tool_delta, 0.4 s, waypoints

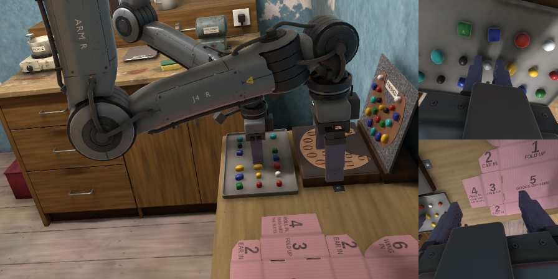R 157 408 630, 0 100 0, -7 0 -100, 94. L 51 590 955, 0 100 0, -7 0 -100, 21. Base. Camera 609, -6 48 88, 99 13 0

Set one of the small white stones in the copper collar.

R500500500 L500500500500500500482
